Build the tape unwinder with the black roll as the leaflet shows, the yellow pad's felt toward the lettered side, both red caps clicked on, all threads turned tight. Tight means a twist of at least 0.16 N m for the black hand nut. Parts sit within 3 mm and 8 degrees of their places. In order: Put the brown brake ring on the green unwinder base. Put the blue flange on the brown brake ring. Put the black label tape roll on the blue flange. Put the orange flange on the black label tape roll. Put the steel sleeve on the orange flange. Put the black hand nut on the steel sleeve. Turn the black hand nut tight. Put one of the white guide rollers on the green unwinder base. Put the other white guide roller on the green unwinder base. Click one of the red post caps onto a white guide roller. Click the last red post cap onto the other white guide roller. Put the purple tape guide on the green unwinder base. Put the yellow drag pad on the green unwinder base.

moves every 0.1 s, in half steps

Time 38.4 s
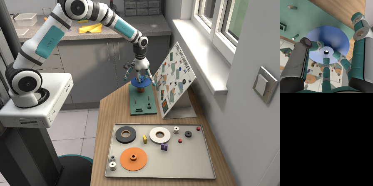C538 R498683515500600500534500594031t500477646i589471645m514519646r486520646l403468642e433560464

R498508500
R496506499
R499504498
R499500498
hold
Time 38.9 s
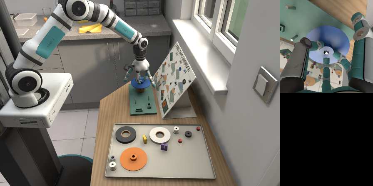C538 R498685515500600500534500594031t500477646i589471645m514519646r486520646l403468642e433561465

hold
hold
R499514498
R499532498
R499544498
R498544500
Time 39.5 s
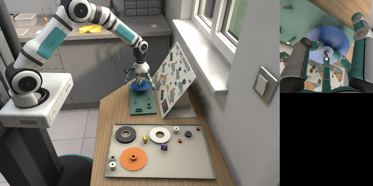C538 R498691515500600500534500594031t500477646i589471645m514519646r486520646l402468642e435564466

R498538500
R499528498
R499512498
hold
hold
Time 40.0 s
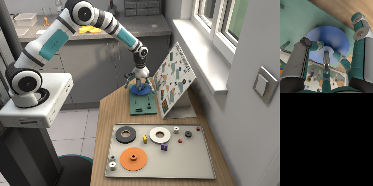C538 R498698515500600500534500594031t500477646i589471645m514519646r486520646l402468642e437568468

R499498498t500510495m495492496r505491496l499500499
Rt500499500m500499500r500499500l499500500
Rm500501500r500501500
Rm500501500r500501500l499499499
Rt500500499m500501499r499501499
Rt500499500i502500499m501501500l499500500
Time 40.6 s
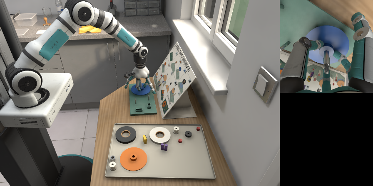C538 R498698515500600500534500594035t500475646i589471645m515521646r485522646l403468642e437568468

Rt500495500i503499499m503504500r497504500l499500499
Rt500490500i513496493m505507500r494507500l492498494
Rt500488500i515495491m507509500r493509500l491497493
Rt500488500i516495489m507510500r493509500
Rt500489500i512496490m508510500r493510500
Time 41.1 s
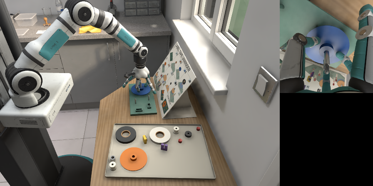C538 R498698515500600500534500594058t500462646i603466637m522530646r478530646l397467638e437568468

Rt500489500i509497493m507510500r493510500l491497492
Rt500489500m507510500r493510500
Rt500489500i503499497m507510500r493510500
Rt500489500m507510500r493510500l494498494
Rt500489500i501500499m507510500r493510500l496499496
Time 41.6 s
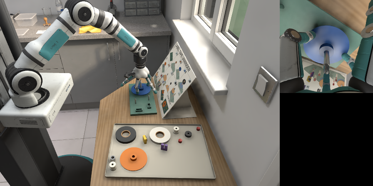C538 R498698515500600500534500594093t500445646i612463630m532544646r468544646l391465633e437568468

Rt500489500m507509500r493509500
hold
hold
hold
R498486500
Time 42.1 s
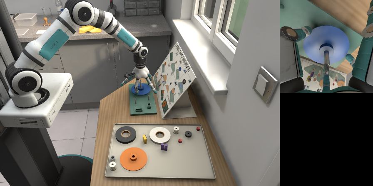C538 R498698515500600500534500594114t500435646i613463629m539553646r462553646l392465633e437568468

R498462500
R499434498
R499408498
R495404478503512497500
R486414447508530492500
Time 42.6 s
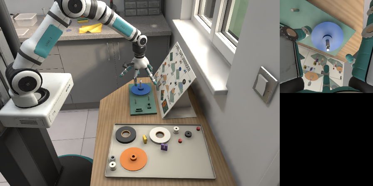C538 R498678512502600502540498592115t500435646i613463629m539553646r462553646l392465633e431558463

R480438419514546485500
R477464408519554480500
R478488404522558478500
R478498402524558479500
R477502400523558483500
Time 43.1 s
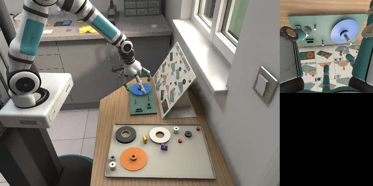C538 R494672491522597513574475563115t500435646i613463629m539553646r461553646l392465633e416541445

R475506397520560486500
R476508395518562494500
R476510393516564500500
R478510394512564509500
R478512396508562516500
